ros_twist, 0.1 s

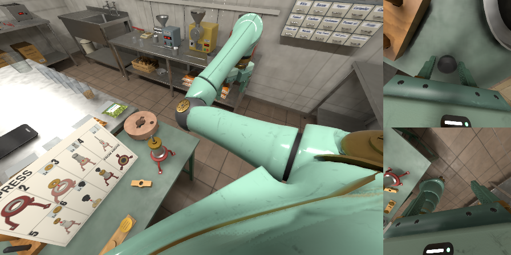R 430 -373 350, 0 0 -100, 0 -100 0, 110. L 279 660 24, 0 1 -100, -88 48 0, 55. Base. Camera 101 -33 682, 55 -27 -79, -44 -90 0

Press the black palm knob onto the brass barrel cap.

right_twist: {linear: {x: 0.000, y: 0.000, z: 0.000}, angular: {x: 0.00, y: 0.00, z: 0.00}}
right_gripper: {position: 0.110}
left_twist: {linear: {x: 0.000, y: 0.000, z: 0.000}, angular: {x: 0.00, y: 0.00, z: 0.00}}
left_gripper: {position: 0.030}
cmd_vel: {linear: {x: 0.000, y: 0.000}, angular: {z: 0.00}}
